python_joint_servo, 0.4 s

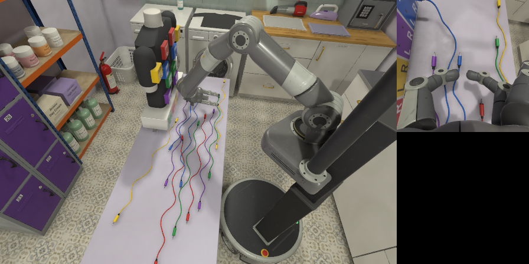R joints -24 56 2 93 131 -53 44, 681 106 52, 35 -52 -78, -71 -69 15, 14, tips 0 -20 158, 30 125 157, 0 17 160, -30 125 157. Torso joints 859. Base. Camera -99 689 887, 51 -39 -76, -58 -82 3
arm.servo_j([-0.421, 0.970, 0.032, 1.618, 2.287, -0.933, 0.762])
arm.gripper.move(0.014)
arm.move_thumb(0.000, -0.020, 0.158)
arm.move_index(0.030, 0.125, 0.157)
arm.move_middle(0.000, 0.017, 0.160)
arm.move_ring(-0.030, 0.125, 0.157)
torso.move(0.859)
base.move(0.000, 0.000, 0.000)

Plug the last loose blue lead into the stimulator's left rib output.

arm.servo_j([-0.390, 1.056, 0.017, 1.539, 2.264, -0.905, 0.751])
